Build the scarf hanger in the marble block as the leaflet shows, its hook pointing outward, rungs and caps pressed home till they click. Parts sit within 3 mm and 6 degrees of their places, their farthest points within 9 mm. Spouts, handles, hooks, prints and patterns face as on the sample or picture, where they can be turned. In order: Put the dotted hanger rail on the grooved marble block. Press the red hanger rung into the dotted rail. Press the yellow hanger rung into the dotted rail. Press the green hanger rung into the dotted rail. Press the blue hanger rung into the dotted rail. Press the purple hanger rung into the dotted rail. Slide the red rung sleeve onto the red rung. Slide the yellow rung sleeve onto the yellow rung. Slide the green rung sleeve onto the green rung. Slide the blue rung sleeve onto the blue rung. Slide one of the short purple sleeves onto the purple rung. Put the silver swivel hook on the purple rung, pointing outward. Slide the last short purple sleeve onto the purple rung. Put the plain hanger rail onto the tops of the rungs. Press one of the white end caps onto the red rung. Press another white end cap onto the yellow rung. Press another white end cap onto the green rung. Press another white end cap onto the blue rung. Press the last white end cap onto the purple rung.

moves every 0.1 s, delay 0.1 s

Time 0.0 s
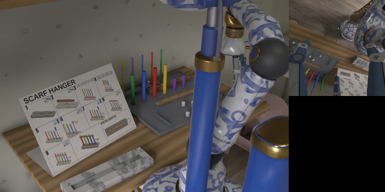C530 R575629512500600501418500443142t500418647i571541647m429541647e574579431

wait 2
R500501500e501496499
Re501492499
Re502488498
Re502485498
Re502483498
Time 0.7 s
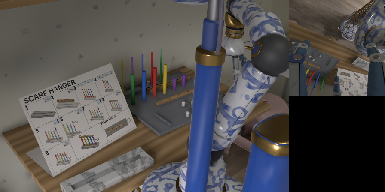C530 R575629512500600500418500443142t500418647i571541647m429541647e575574431

Re502482498
Re502481499
Re501481499
Re501482499
R500499499e501484499
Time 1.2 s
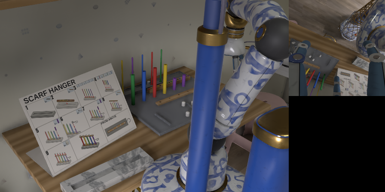C530 R575629512500600500418500443142t500418647i571541647m429541647e576565431

Re501488500
R500499500
Re500496500
hold
hold
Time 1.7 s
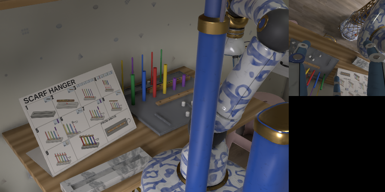C530 R575629512500600501418500443142t500418647i571541647m429541647e576561431

hold
hold
B500499500
B503492500
B507480501
B511466502
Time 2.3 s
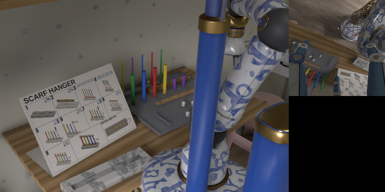C530 R577629514500600501418501443142t500418647i571541647m429541647e578561434

B514456502
B517448502
B518443503
B519441503
B519442503
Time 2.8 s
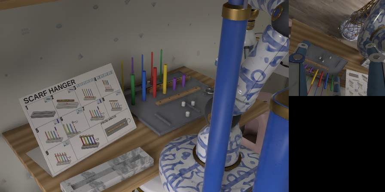C530 R594629538500600501418500442142t500418647i571541647m429541647e595561457

B518446502
B515454502
B511464502
B508475501
B504488500
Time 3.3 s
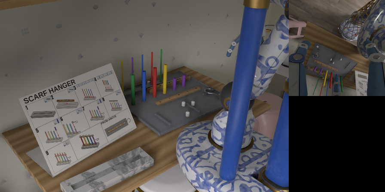C530 R607629557500600500419500442142t500418647i571541647m429541647e609561476

hold
hold
hold
hold
hold
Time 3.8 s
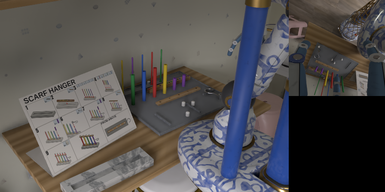C530 R607629557500600501419500442142t500418647i571541647m429541647e610561476

hold
R497501505500503500500t500504500i496498500m504498500
R492504511500506500500t500510500i492495500m508495500
R485507520500511500500t500512500i490494500m510494500
R480509528501515501500t500510500i491495500m509495500
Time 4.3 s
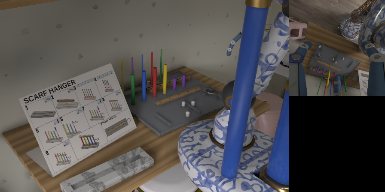C530 R604631562500600500414500449130t500427647i563536647m437536647e605558481

R477511534501518501500t500507500i491495500m509495500
R475512535501520501500t500506500i491495500m509495500
R475512536502520501500t500505500i491495500m509495500
R475511536502520501500t500506500i491495500m509495500
R475511536501520501500t500507500i491495500m509495500
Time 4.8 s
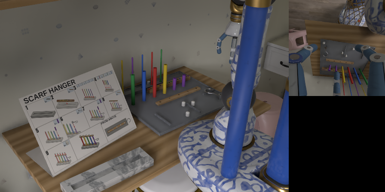C530 R591636580499600502402499481103t500437647i550529647m450529647e578554501

R475512537501520501500t500508500i491494500m509494500
R475513537502520501500t500508500i490494500m510494500
R476513536502520502500t500508500i490494500m510494500
R475512536501519502500t500508500i490494500m510494500
R474512536501519502500t500508500i491495500m509495500
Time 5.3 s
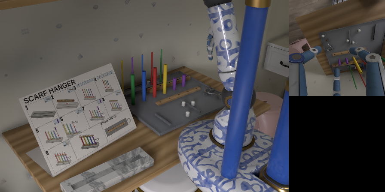C530 R578643599498600503401497517074t500449647i537521647m463521647e555563521

R474513536501520502500t500510500i495497500m505497500e476523530
R475512536501520502500t500512500i496498500m504498500e478525529
R475512536501520502500t500504499i494497498m506497498e482526529
R474513536501520503500t500515496i479488492m521488492e486526527
R475513536501520503500t500504500i500500499m500500499
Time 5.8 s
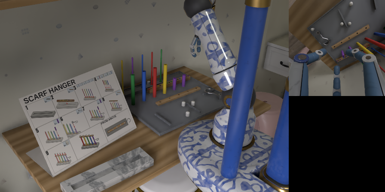C530 R565650618497600505414495551049t500462646i526515645m474515645e545577538

R474513536501519502500t500510498i493496498m507496498
R474513536501519502500t500497502i511506504m489506504
R474513537501520503500
R474515537501519503500
R475517536501518503500
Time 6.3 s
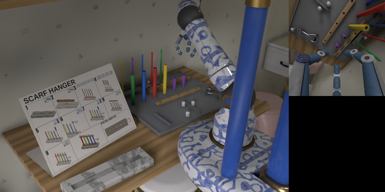C530 R551657638496600506437492577052t500466647i529517647m471517647e543593553

R477519531501514502500i501501500m499501500
R482519526501510502500
R488515517501505502500
R494509509
R497503503
